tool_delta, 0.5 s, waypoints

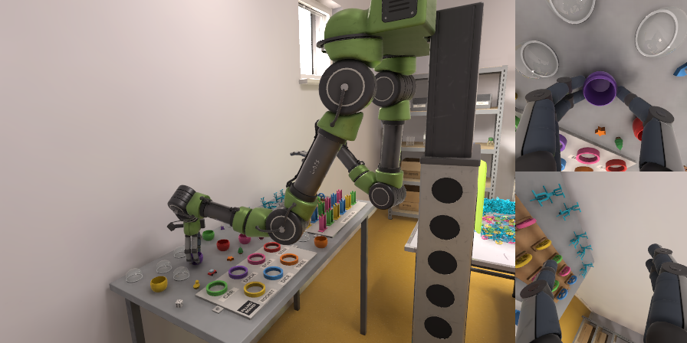R 182 308 1464, -56 43 71, -27 -90 34, 126, tips 0 -75 146, 12 74 147, -12 74 147. L -247 503 1009, 0 100 0, 4 0 100, 41, tips 0 29 145, 12 -30 146, -12 -29 146. Base. Camera 532, -1 21 98, 100 6 0

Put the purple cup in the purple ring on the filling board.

R500500500501500500500i500500500m500500500 L488493467500501501485t500491498i500509498m500508498 B500500500
